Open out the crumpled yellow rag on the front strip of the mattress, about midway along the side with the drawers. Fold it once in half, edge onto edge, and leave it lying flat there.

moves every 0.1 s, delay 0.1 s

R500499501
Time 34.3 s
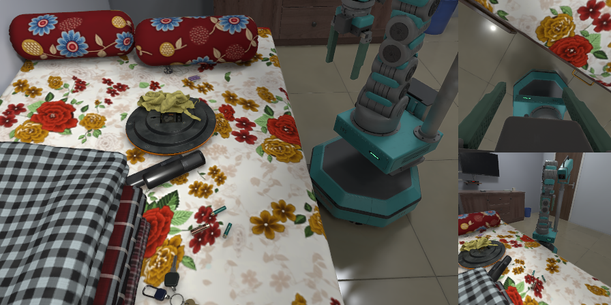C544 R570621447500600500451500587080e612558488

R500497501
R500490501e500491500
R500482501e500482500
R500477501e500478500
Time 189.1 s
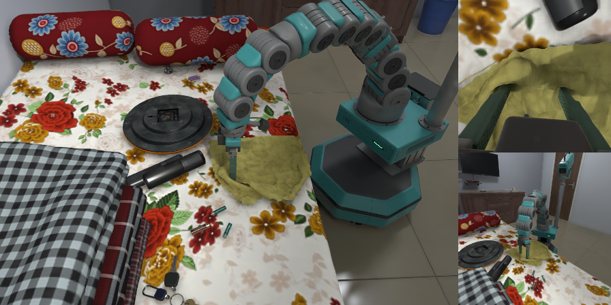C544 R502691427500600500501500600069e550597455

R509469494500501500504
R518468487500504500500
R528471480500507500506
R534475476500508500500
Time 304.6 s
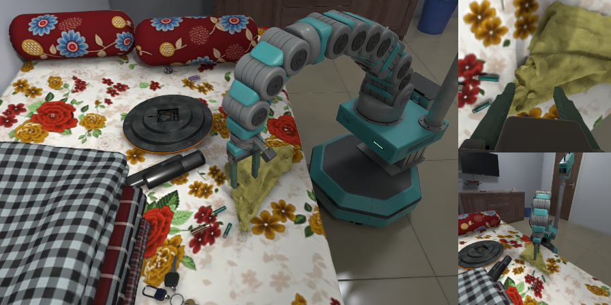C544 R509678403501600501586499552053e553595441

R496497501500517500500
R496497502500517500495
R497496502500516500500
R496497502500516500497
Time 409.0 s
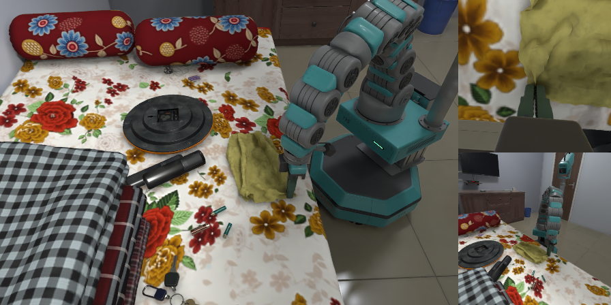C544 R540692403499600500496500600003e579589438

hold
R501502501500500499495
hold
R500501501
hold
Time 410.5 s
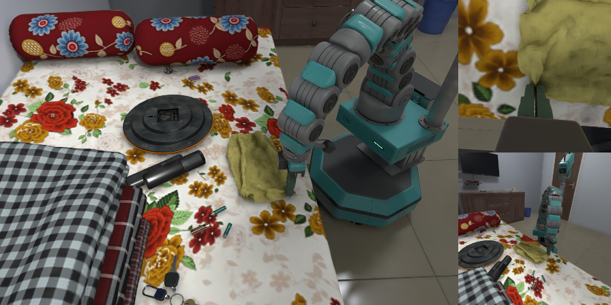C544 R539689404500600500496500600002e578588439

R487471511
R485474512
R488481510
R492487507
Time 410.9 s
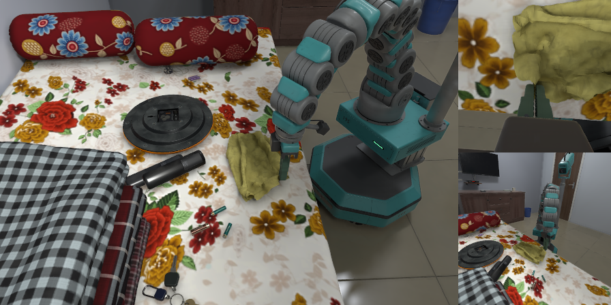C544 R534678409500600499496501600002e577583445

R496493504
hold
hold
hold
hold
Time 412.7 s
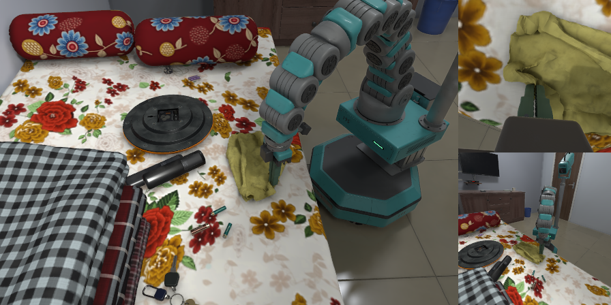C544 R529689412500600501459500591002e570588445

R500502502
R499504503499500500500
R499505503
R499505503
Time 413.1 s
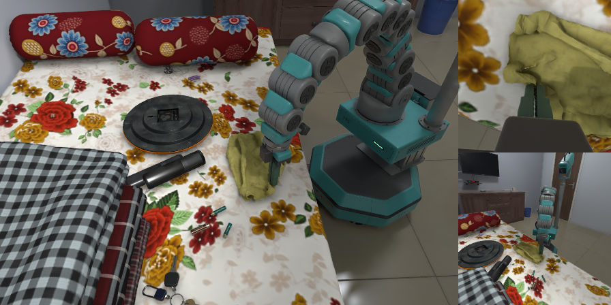C544 R529690413500600500458500591002e569588446

R500503502500500501500
hold
hold
hold
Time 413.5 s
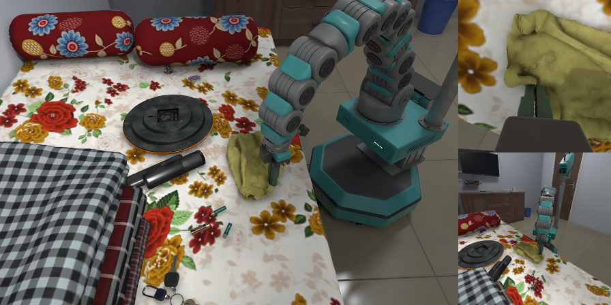C544 R529692413500600500458500591002e570589446

hold
R500501501
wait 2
R501501499500501500500
R503501497500503500500
R506501493500505499500
R509501490500507499500
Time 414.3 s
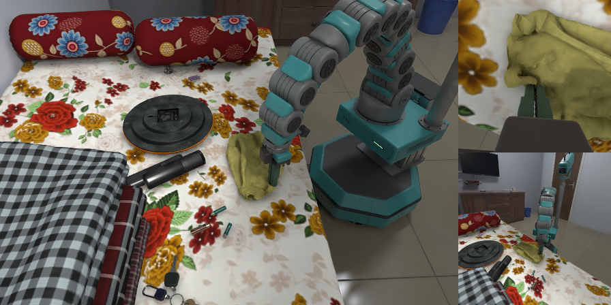C544 R529692413499600500460500592002e570589445

R511502488500509500500
R512501488499510500500
R512501489499511499500
R512502490500511499500
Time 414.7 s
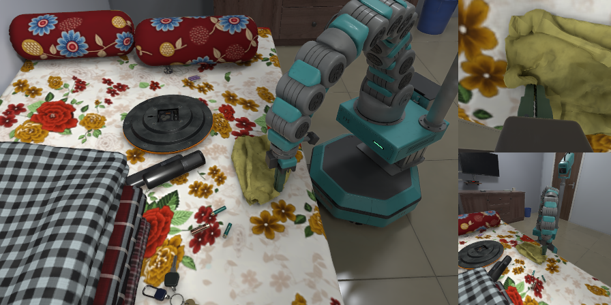C544 R533692407499600500472500596002e573589442

R511501493500510500500
R508501495500507500500
R505502498500504499500
hold
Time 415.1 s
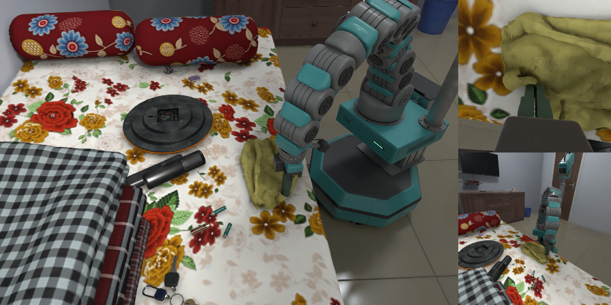C544 R537692404499600500485500599002e576590439

hold
hold
R502495499500501500500
R504489498499502500500
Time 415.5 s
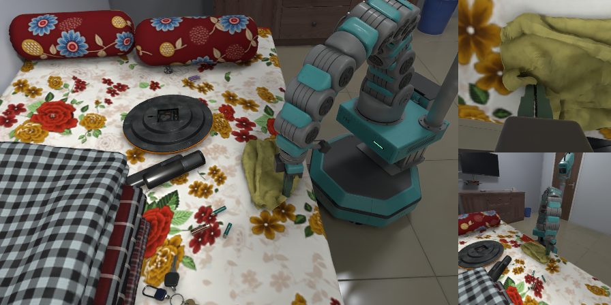C544 R538692404500600500487500599002e576590439

R508483494499504500500
R511479490499507500500
R514485486500508500500
R516493484500508499500
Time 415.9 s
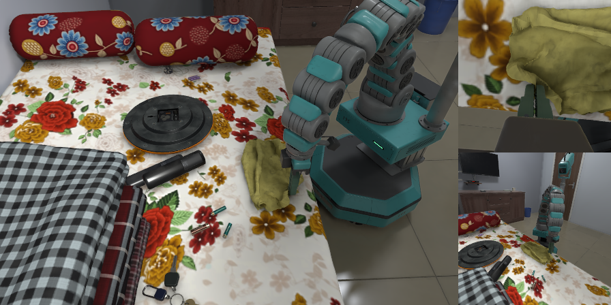C544 R541685400500600499495501600002e580587439

R515505485500507499500
R512514489500505500500
R509515492499504500500
R507511494499503500500
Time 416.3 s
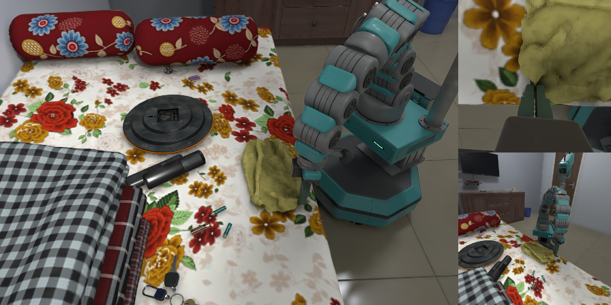C544 R547688394500600500504500600002e584589434

hold
R501500499
hold
hold
hold
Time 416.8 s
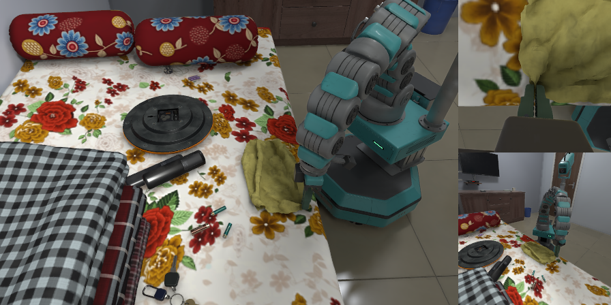C544 R549690393500600499506501600002e584590433

R500499501500500500518
hold
hold
hold
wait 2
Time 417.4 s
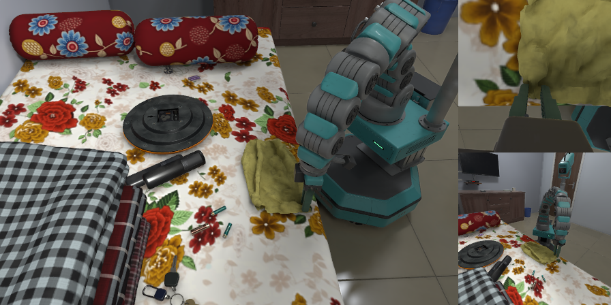C544 R549690393500600500506500600020e584590433

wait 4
R500492500
R500484501
R499474504500499500500
R497469507500497500500
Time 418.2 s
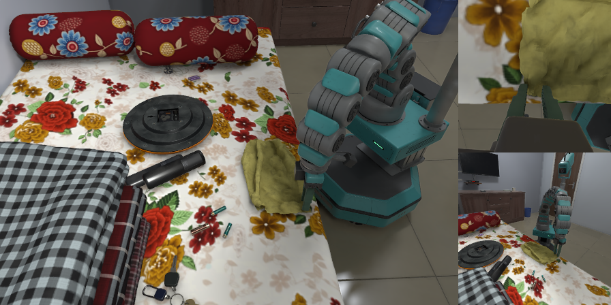C544 R548687392500600499506501600020e585589433

R494477511500491500500
R493490514500485500503
R492497516500482500500
R491498518501481500504
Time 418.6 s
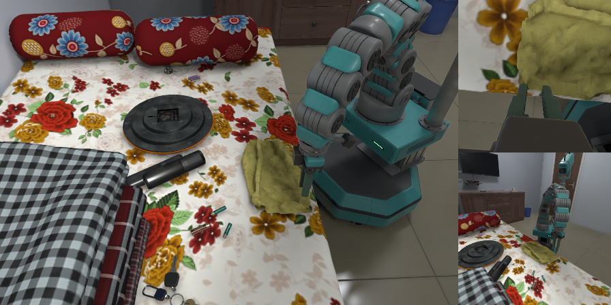C544 R546678396500600499493501600020e584583438

R490498518500481500500
R489498518500482500506
R490498518500482501500
R490499518500482501500
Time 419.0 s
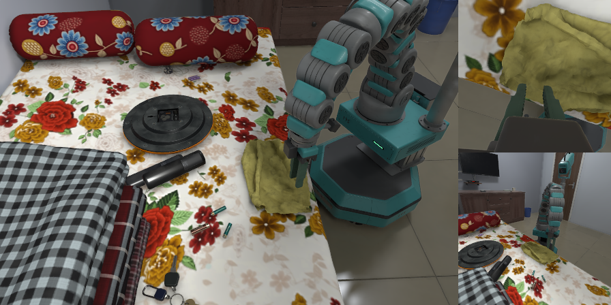C544 R542678404501600499465501594026e581581443

R490499518500482500500
R490500519501482500503
R491500519501482500500
R491499519500482500500
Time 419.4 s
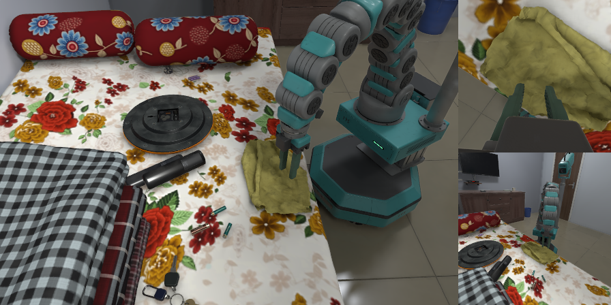C544 R537678412500600499440501580029e578580448

R490499518500482500500
R490499518500482501503
R490499518500482501500
R490498518500482500500
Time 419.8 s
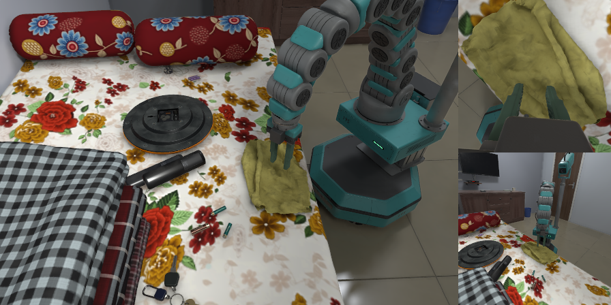C544 R533678420500600500421500561032e575578454

R490499517500482500500
R490499518500482501500
R490499518500482501500
R490499518501482500504
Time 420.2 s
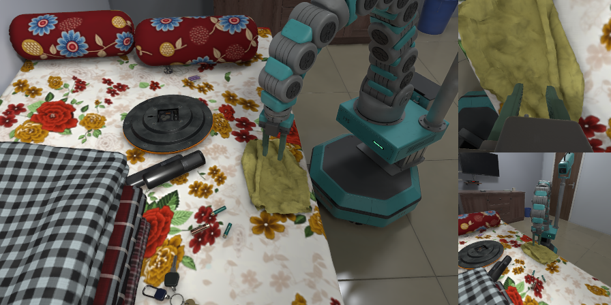C544 R529678427500600499407500537032e571578461

R491499517501483500500
R492499515500485500500
R494499512500489501500
R496499508500493501500
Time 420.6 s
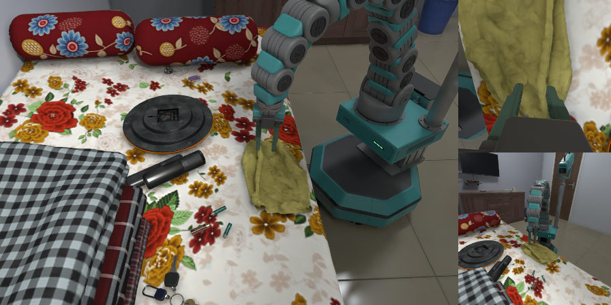C544 R525678434500600500401500512036e567578466

R499499503500497500500
R500499501
hold
hold
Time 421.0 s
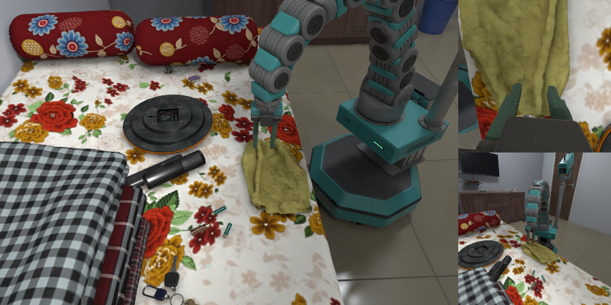C544 R524678436500600500400500505036e567578468

R500505501
R499512500
R499519500
R500522500
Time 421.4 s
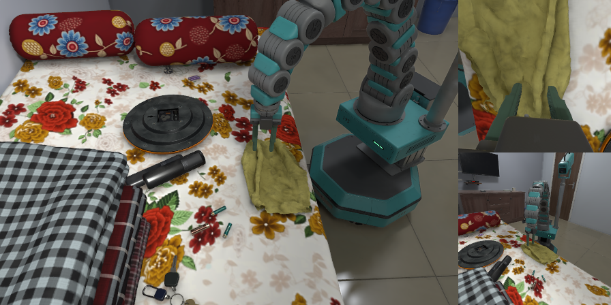C544 R523681436500600500400500505036e566579467

R500520500500499500500
R499514499
R499507500
R500502501
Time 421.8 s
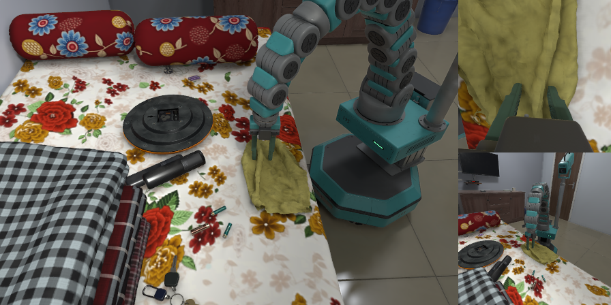C544 R523689435500600500400500504036e563583465

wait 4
R500499501500500500488
hold
hold
hold
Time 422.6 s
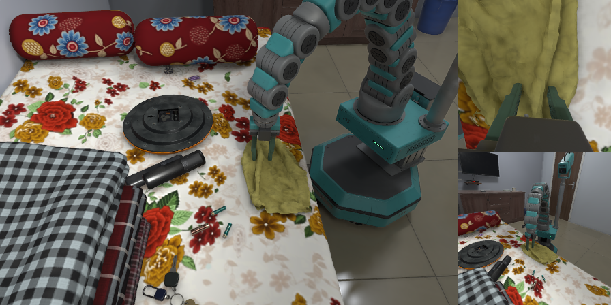C544 R523690435500600500400500505034e563584465

hold
hold
R500499500500500500488
hold
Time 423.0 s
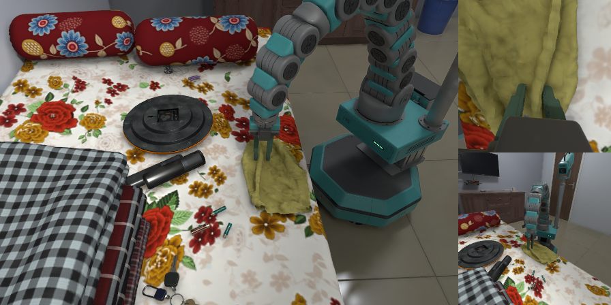C544 R523690435500600500400500505020e563584465

R500499501500500500495
hold
R500499501500500500495
R500499501500500500495
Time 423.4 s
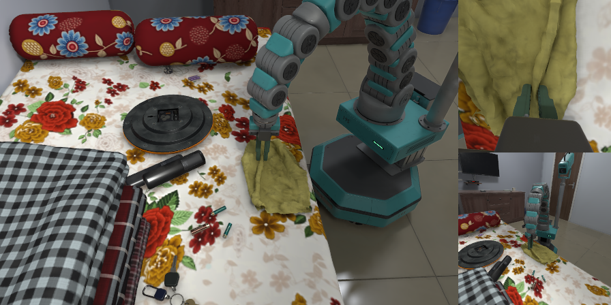C544 R523690435500600500400500505006e563584465

hold
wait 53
R501495501
R501490501
R502482501
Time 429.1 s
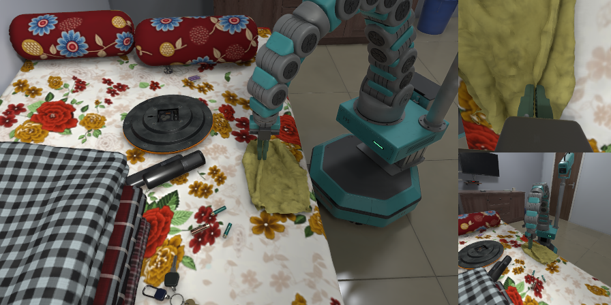C544 R523688436500600500400500505003e563583465

R502476502499500500500
R502473503
R503473503
R503479502500500500500
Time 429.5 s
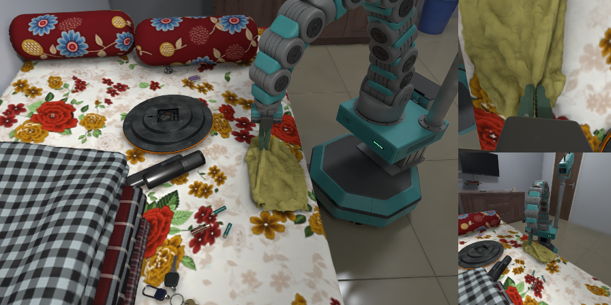C544 R524678436500600500400500505003e566578468

R501487501
hold
R501498501
hold
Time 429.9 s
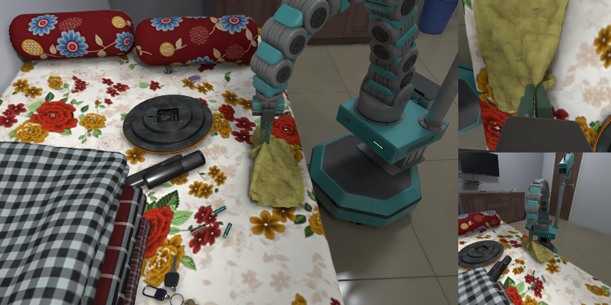C544 R524674436500600500400500505003e568575469

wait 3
R495498502500498500500
R490498503500495500500
R482499503500491500500
R475500502500489500500
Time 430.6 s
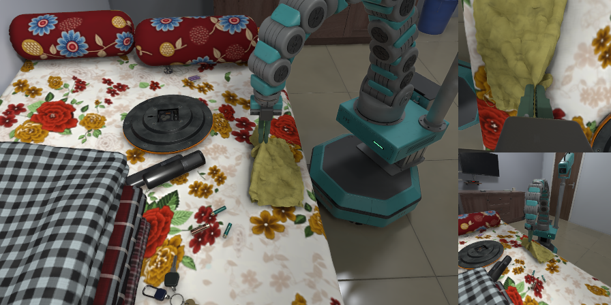C544 R522673437500600500400500501003e567576469

R471506502500493500500
R471513501500497500500
R473516500
R476520499
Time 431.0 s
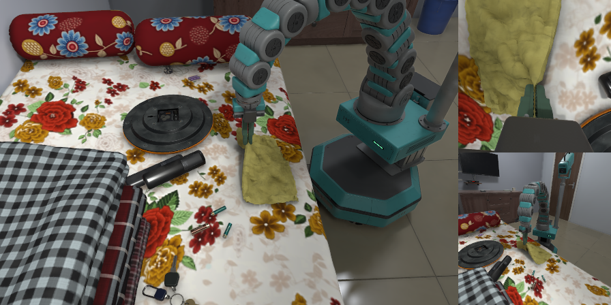C544 R510676437501600500400501490003e557582468

R477521498500501501500
R479520498
R485517499500501501500
R491512500
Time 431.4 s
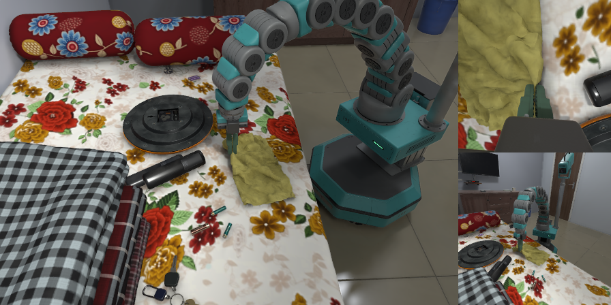C544 R500685436501600500400501491003e548590465

R495504500
hold
hold
hold
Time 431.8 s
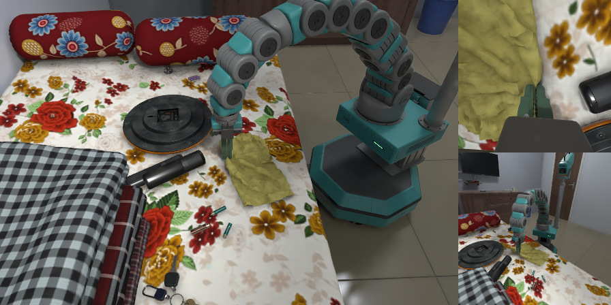C544 R497689436500600500400500491003e546593464

hold
R499502500
R498505500499500500520
hold
R499500501
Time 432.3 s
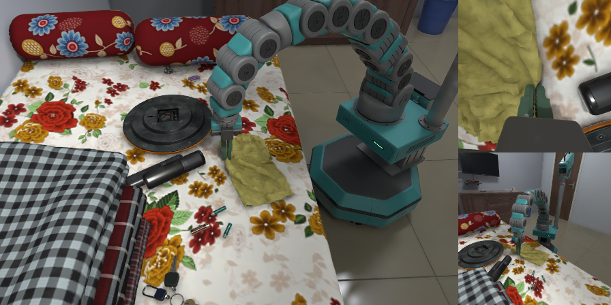C544 R497690436500600500400500491003e545594464

hold
hold
hold
hold
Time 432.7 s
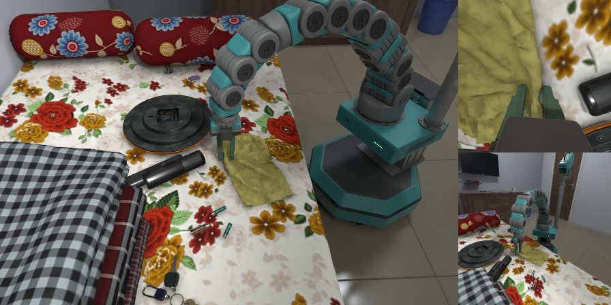C544 R497690436500600500400500491023e545594464

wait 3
R500493501
R501484501500500500503
R502472504
R505464510500498500529
R513471526500494500500
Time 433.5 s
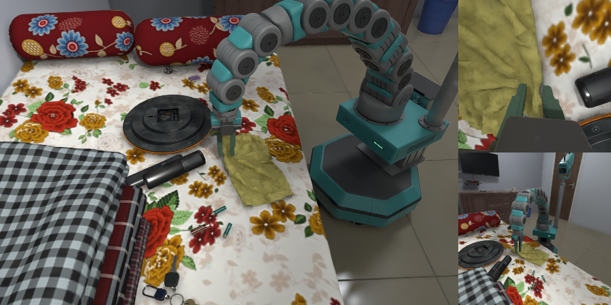C544 R497684437500600500400500491025e547591465

R520484540500490500539
R522492544501489499500
R521494540501490499529
R516497530501493499500
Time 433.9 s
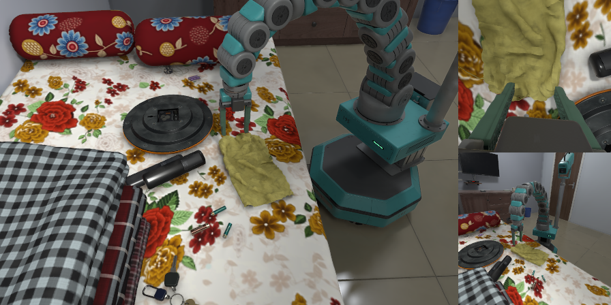C544 R504675451499600500402499479061e554581478

R509497519500496499500
R504500508500498499500
R501499503
hold
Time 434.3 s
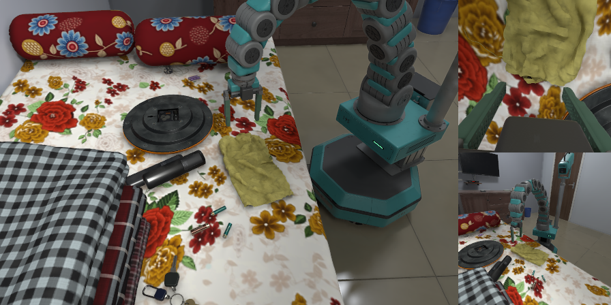C544 R509674460500600500404500472080e558578486

hold
R501500498500502500500
R503500495499504501500
R505500490497508502500
R507500486496512502500
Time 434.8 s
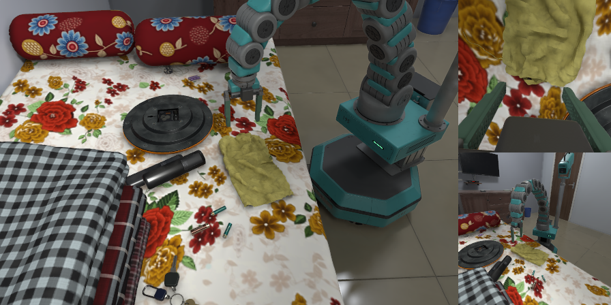C544 R509675459500600500403500475080e558578485

R508501484495515502500
R508502482495516503500
R509502481495516503500
R509502481494516502500
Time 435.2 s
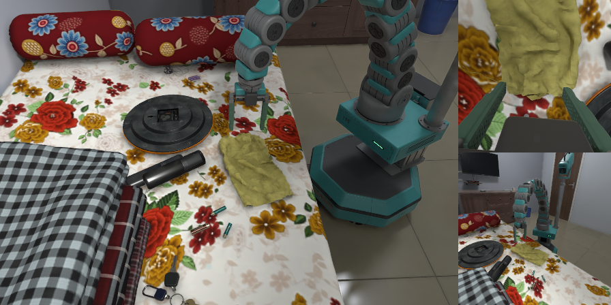C544 R512675452495600494400495496080e562576483

R507501481494516503500
R508502482495516503500
R509502481494516503500
R509501481494516503500
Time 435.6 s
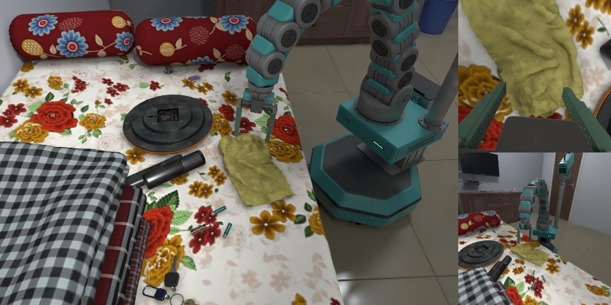C544 R516677443488599488403491521080e568575479

R508500481494516503500
R509501482494516502500
R508501483494516503500
R508501482495516503500
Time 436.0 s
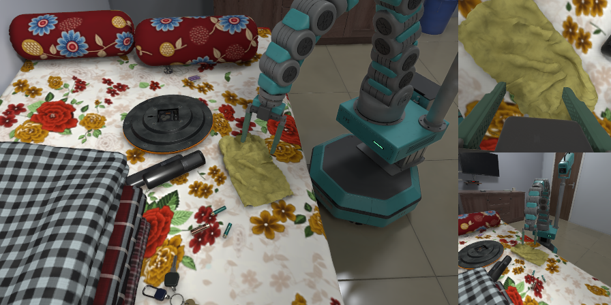C544 R520677434481597484411490545080e575575474

R508501482495516503500
R507502482494516503500
R508502483494516502500
R508501483494516502500
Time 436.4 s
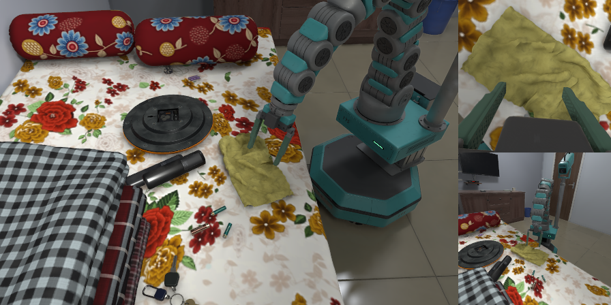C544 R523678426472594482426490566080e584575465

R508501482495516503500
R508501483495516503500
R508500482494516503500
R508500483494516503500
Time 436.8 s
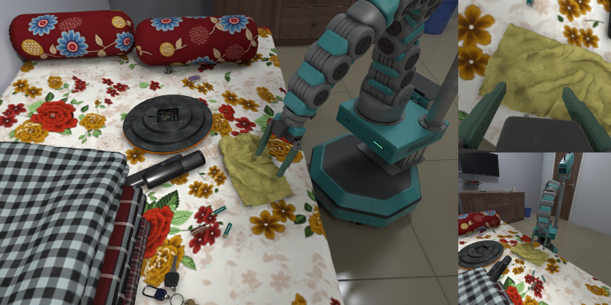C544 R526680418464592483445494583080e593578455

R507500484495515503500
R506500486496513502500
R505500490497509502500
R503500494498506501500
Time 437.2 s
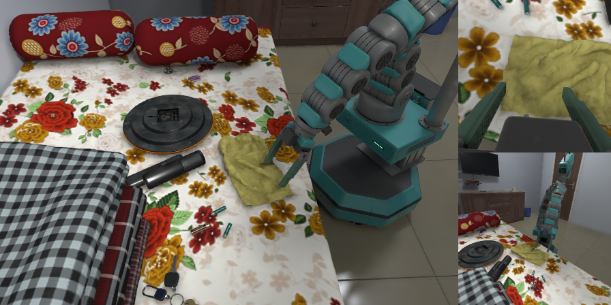C544 R529680411457589486465498594080e604583446

hold
hold
hold
hold
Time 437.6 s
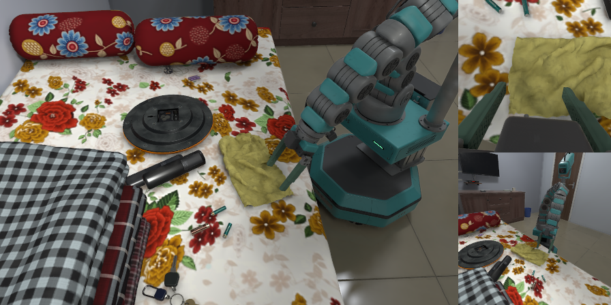C544 R530680409455588487470499596080e606584443

R503501499500500499487
R507503498500500497460
R511506497501500494460
R514508496502500491460
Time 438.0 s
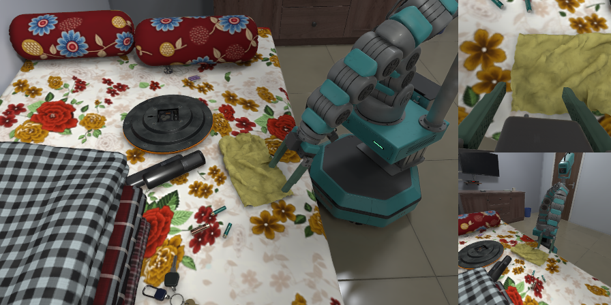C544 R532681408458590487470500595080e606584443

R512508496502500492500
R508505497501500495460
R505502499501500497460
R502499500500500499468
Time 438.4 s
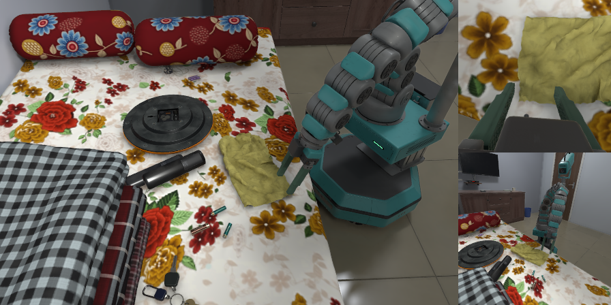C544 R536685407467594490471500596052e603585442

hold
hold
hold
R500500500500500498500
